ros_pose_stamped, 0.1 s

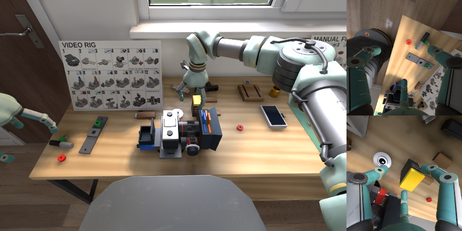R 605 -95 89, -1 0 -100, -1 -100 0, 79, tips 0 -47 147, 41 24 147, -41 24 147. L 356 402 189, 0 -1 -100, 64 77 0, 111, tips 0 64 147, 55 -32 147, -55 -32 147. Base. Head -1 49. Camera 104 0 566, 65 -1 -76, -2 -100 0
right_pose: {position: {x: 0.6050, y: -0.0953, z: 0.0894}, orientation: {x: 1.000, y: -0.005, z: -0.004, w: 0.001}}
right_gripper: {position: 0.0794}
right_thumb: {thumb_x: 0.0000, thumb_y: -0.0475, thumb_z: 0.1469}
right_index: {index_x: 0.0414, index_y: 0.0240, index_z: 0.1467}
right_middle: {middle_x: -0.0413, middle_y: 0.0239, middle_z: 0.1468}
left_pose: {position: {x: 0.3562, y: 0.4020, z: 0.1895}, orientation: {x: 0.341, y: 0.940, z: -0.002, w: 0.002}}
left_gripper: {position: 0.1111}
left_thumb: {thumb_x: 0.0000, thumb_y: 0.0636, thumb_z: 0.1466}
left_index: {index_x: 0.0552, index_y: -0.0317, index_z: 0.1466}
left_middle: {middle_x: -0.0549, middle_y: -0.0317, middle_z: 0.1465}
base: {forward: 0.0000, left: 0.0000, turn_left: 0.000}
head: {pan: -0.018, tilt: 0.860}

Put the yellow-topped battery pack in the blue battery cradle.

right_pose: {position: {x: 0.6043, y: -0.0950, z: 0.0787}, orientation: {x: 1.000, y: -0.004, z: -0.004, w: 0.003}}
right_gripper: {position: 0.0799}
right_thumb: {thumb_x: 0.0000, thumb_y: -0.0477, thumb_z: 0.1469}
right_index: {index_x: 0.0417, index_y: 0.0243, index_z: 0.1468}
right_middle: {middle_x: -0.0415, middle_y: 0.0242, middle_z: 0.1469}
left_pose: {position: {x: 0.3561, y: 0.4024, z: 0.1894}, orientation: {x: 0.341, y: 0.940, z: -0.002, w: 0.002}}
left_gripper: {position: 0.1112}
left_thumb: {thumb_x: 0.0000, thumb_y: 0.0637, thumb_z: 0.1465}
left_index: {index_x: 0.0557, index_y: -0.0323, index_z: 0.1468}
left_middle: {middle_x: -0.0558, middle_y: -0.0325, middle_z: 0.1469}
